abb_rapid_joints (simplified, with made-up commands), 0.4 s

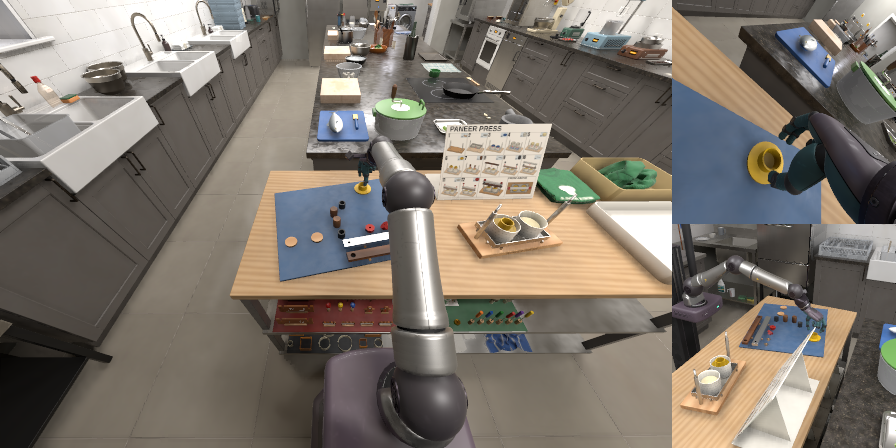R joints -1 61 -4 43 12 39 -13, 819 32 919, 0 0 -100, 99 13 0, 51, tips 15 14 124, 24 80 125, 6 80 125, -10 40 66, -21 39 60. Torso joints 626. Base. Head 0 48. Camera 22 154 1510, 67 0 -74, 0 -100 0
MoveAbsJ [-1.4,60.9,-3.5,43.2,11.5,39.2,-13.0], v10, fine, tool0;
g_MoveTo 51.0;
Set_thumb [15.0,13.9,124.1];
Set_index [24.0,79.8,125.2];
Set_middle [6.2,80.0,124.9];
Set_ring [-10.0,40.1,66.1];
Set_little [-21.2,39.3,59.6];
Set_torso [626.0];
Set_base [0.0,0.0,0.0];
Set_head [-0.1,47.9];

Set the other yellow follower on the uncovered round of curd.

MoveAbsJ [-1.2,61.2,-3.3,43.9,11.6,38.2,-13.3], v10, fine, tool0;
g_MoveTo 50.9;
Set_thumb [15.1,13.6,124.2];
Set_index [24.0,80.0,125.2];
Set_middle [6.1,80.0,124.9];
Set_ring [-10.1,40.2,65.3];
Set_little [-21.7,39.4,59.1];
Set_base [0.0,0.2,0.0];
